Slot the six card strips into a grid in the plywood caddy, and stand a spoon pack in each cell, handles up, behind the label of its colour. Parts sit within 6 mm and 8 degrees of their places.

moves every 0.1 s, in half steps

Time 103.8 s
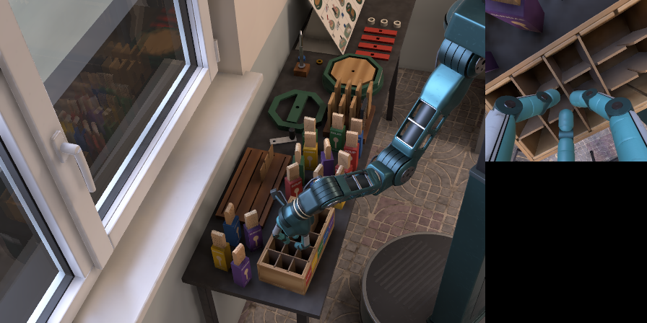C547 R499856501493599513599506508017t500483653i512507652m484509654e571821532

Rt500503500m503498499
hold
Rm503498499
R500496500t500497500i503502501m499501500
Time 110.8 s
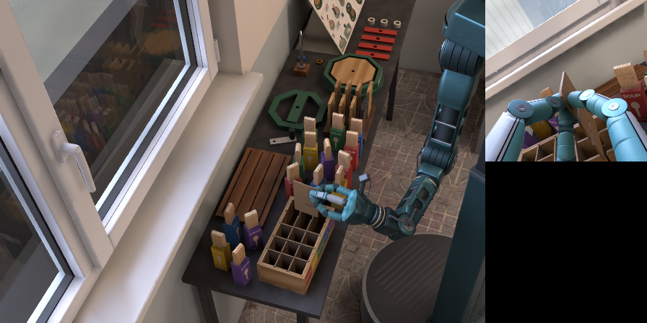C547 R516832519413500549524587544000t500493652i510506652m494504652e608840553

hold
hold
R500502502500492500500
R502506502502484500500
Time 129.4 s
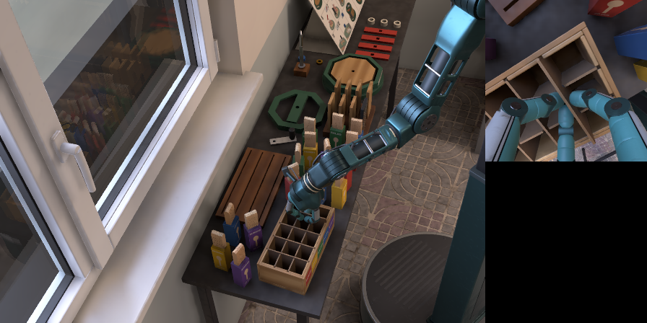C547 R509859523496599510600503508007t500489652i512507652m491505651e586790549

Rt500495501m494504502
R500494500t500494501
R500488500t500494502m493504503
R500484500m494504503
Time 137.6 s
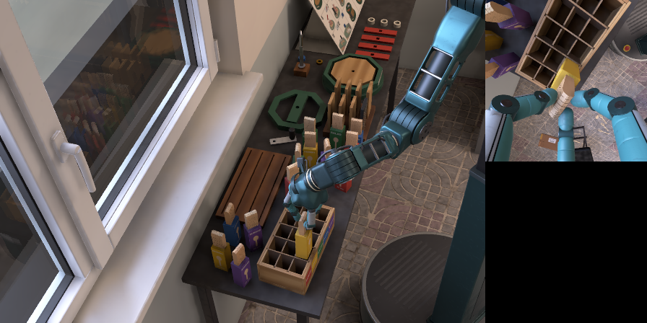C547 R507823493492600501592508462016t500480652i513507650m488507651e576779529

Ri498490497m506488495
R500500500i498490497m506488495
Ri498490497m506488494
Ri498490497m506488494
R500510500i498490497m506488495
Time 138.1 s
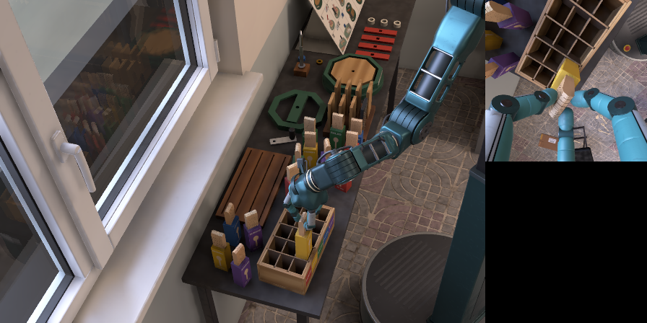C547 R507823493492600501592508462016t500480652i513507650m488507651e576779529

R500524500i498490497m506488495
R500542500i498490497m506488495
R502552500i498490497m506488495
R502558500i498490497m506488495
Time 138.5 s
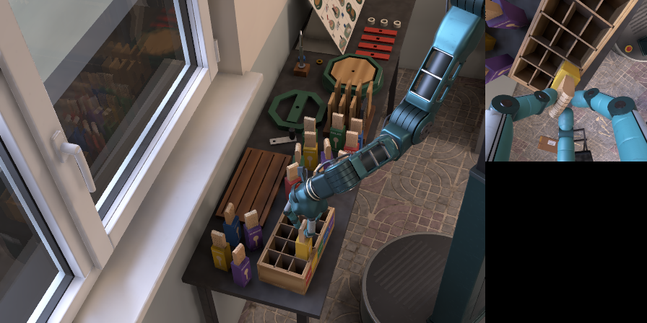C547 R507833493492600501592508462016t500480652i513507650m488507651e577779529

R500556498502500500500i498490497m506488495
R500542500i498490497m506488494
R500524500i498490497m506488494
R500510500i498490497m506488495
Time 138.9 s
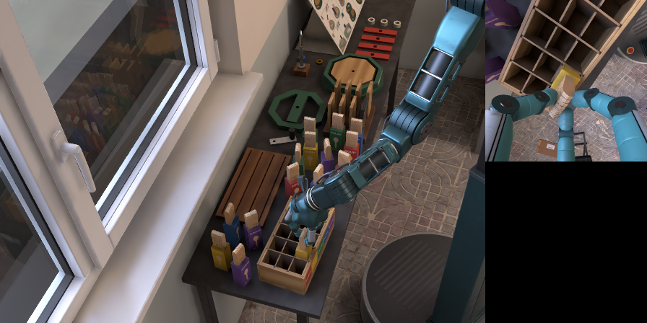C547 R507841493492600503592508462016t500480652i513507650m488507651e577779529

Ri498490497m506488495
Ri498490497m506488495
Ri498490497m506488495
Ri498490497m506488495
Rt500513494i498495498m506493496
Rt500505498i500498499m502497499
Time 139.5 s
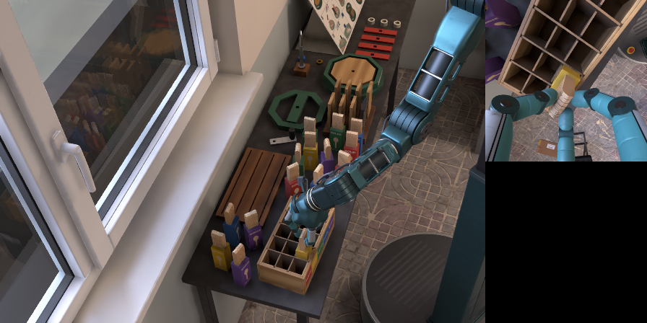C547 R507840492492600502592508462016t500480653i513508650m488507651e576779529

Rt500499500i501500500m499500500
Rt500499500i501501500m499501500
Rt500499500i502501500m498501500
Rt500499499i502501500m498501500
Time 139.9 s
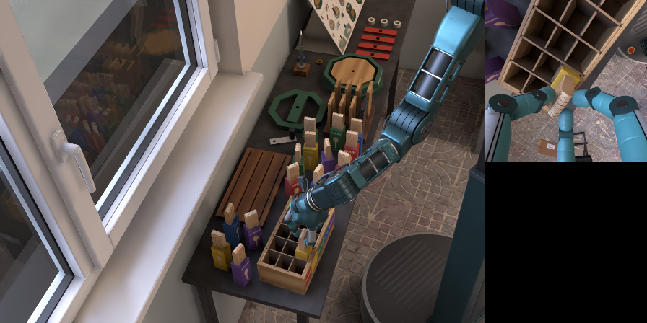C547 R507840492492600502592508462021t500477653i515508650m486508652e577779529

Rt500496499i506503500m493504500
Rt500490499i511506501m488507500
Rt500493500i510506502m489506501
Rt500497500
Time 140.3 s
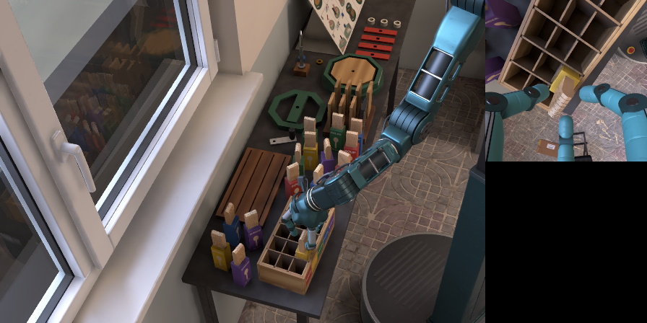C547 R507840492492600502592508462042t500469652i525514652m475514652e577779529

R500496500
R500478500
R502462506
R510462535500502500500
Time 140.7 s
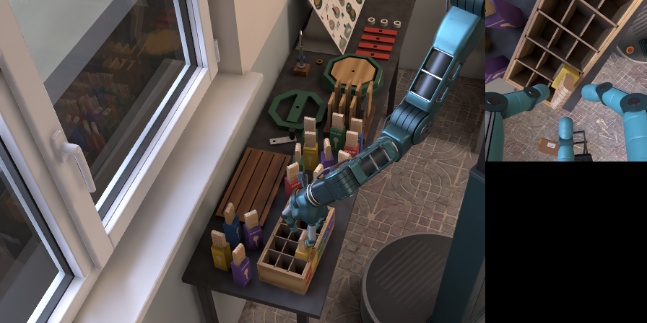C547 R507836493492600502592508462044t500469652i526515652m474515652e577779529

R518472569500504500500
R524486598500508500500
R529496612502510500500
R531502620502512500500
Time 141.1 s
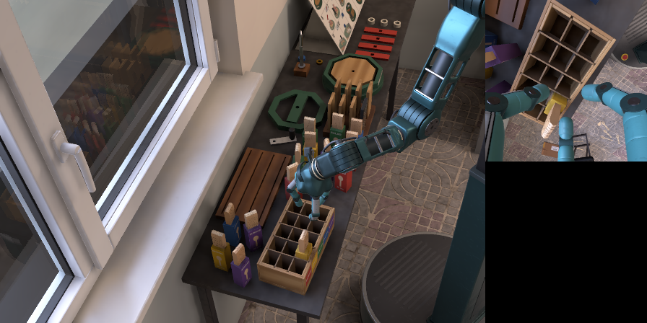C547 R512832511492600503590509457044t500469652i526515652m474515652e584787541

R531504620502512500500
R531504622502512498500
R529504618502510498500
R527506610502510500500
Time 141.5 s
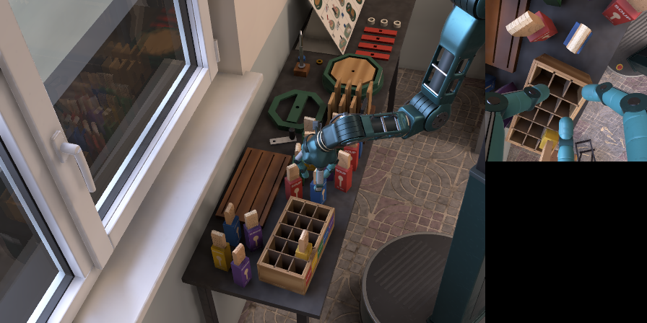C547 R518833539492600504586509449044t500469652i526515652m474515652e595793554

R526510598502508500500
R520516573
R511518549502502500500
R505514524
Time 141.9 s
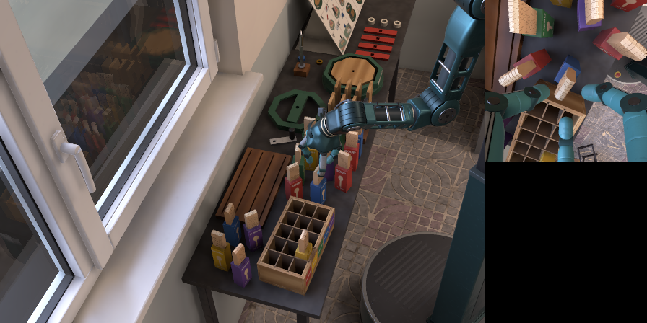C547 R522836553492600505584509447044t500469652i526515652m474515652e602795560

R502506508
hold
hold
R502510500500502500500t500505500i496498500m504498500
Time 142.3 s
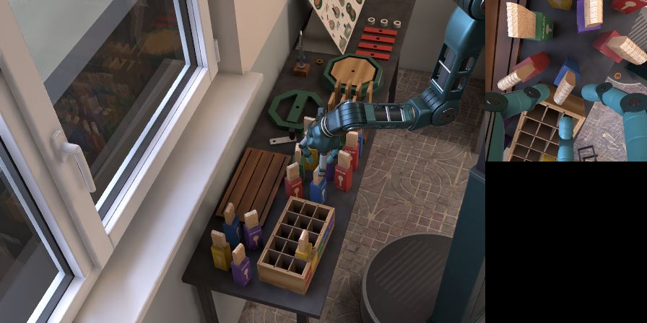C547 R522837553492600505584509447044t500469652i526515652m474515652e603795560

R502520500500504502500
R502530500t500505500i496498500m504498500
R500532498t500505500i496498500m504498500
R500526500t500504500i496498500m504498500
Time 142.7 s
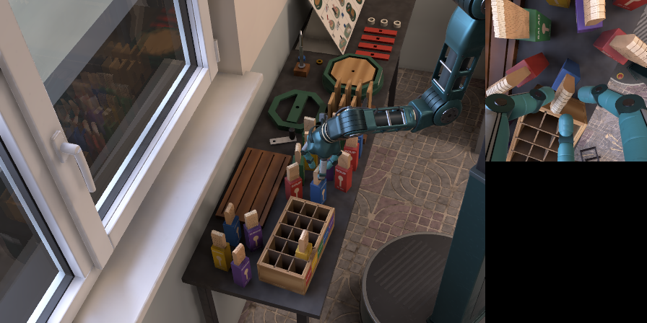C547 R522843553492600505583510445032t500476652i521512652m479512652e604796560

R500516500t500504500i496498500m504497500
Rt500504500i496498500m504497500
R500502500t500504500i496498500m504497500
Rt500499500i496497500m505497500
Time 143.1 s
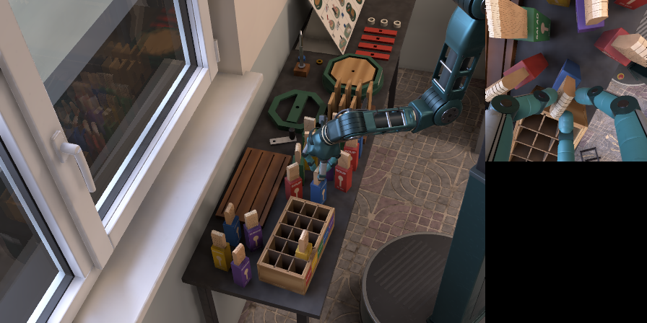C547 R522844553491600505583510445024t500479653i517510653m483510653e604796560

Rt500503499i496498498m504498498
Rt500509496i491495495m509495495
Rt500514494i486492491m514492491
Rt500514494i486492492m514492492
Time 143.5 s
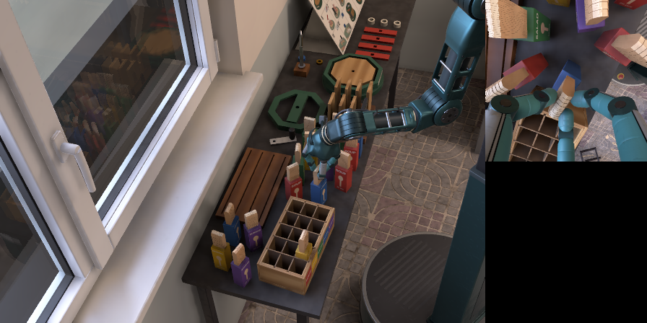C547 R522844553492600505583510445016t500479652i512507650m488507650e604796560

hold
hold
R500474500
R500444500
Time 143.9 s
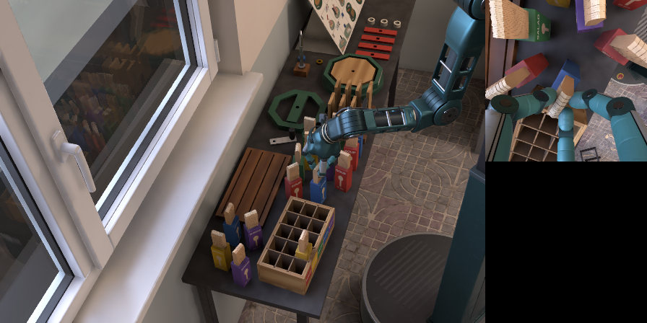C547 R522841553491600505583510445014t500479653i511506650m489506650e604796560

R500410498502496500500
R498390492502492498500
R494392462500490498500
R488410427500490498500
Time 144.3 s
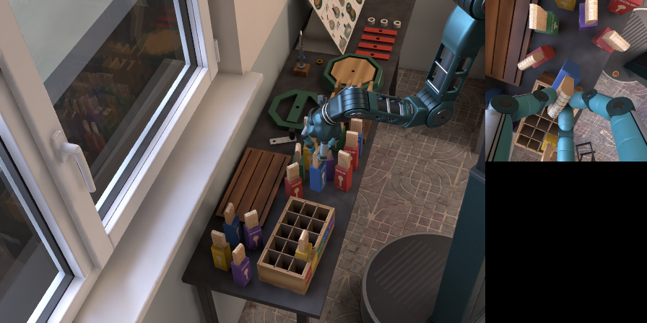C547 R522820548491599505586510450014t500479653i511506650m489506650e599795558

R484444395500488498500
R481474377500488498500
R484496375500490500500
R485504387498494500500
